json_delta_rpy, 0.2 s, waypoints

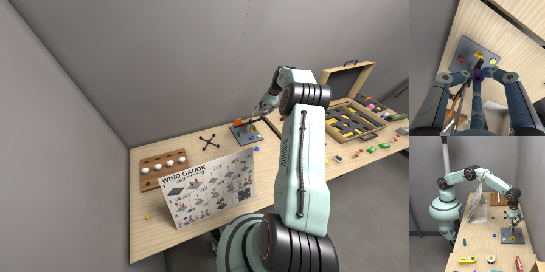R 577 -347 185, 5 5 -100, -100 -4 -5, 16, tips 0 -13 146, 15 9 146, -15 8 146. Base. Camera 43 189 771, 60 -17 -78, -27 -96 0

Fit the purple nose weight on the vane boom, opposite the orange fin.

{"arm": {"position": {"x": -0.1, "y": -0.2, "z": -4.2}, "rotation": {"roll": -0.9, "pitch": 0.3, "yaw": 0.0}, "grip": 0.01, "thumb": {"thumb_x": 0.0, "thumb_y": 10.4, "thumb_z": -5.0}, "index": {"index_x": -12.3, "index_y": -8.0, "index_z": -7.3}, "middle": {"middle_x": 12.5, "middle_y": -8.4, "middle_z": -6.9}}, "base": {"forward": -0.2, "left": 0.0, "turn_left": 0.0}}
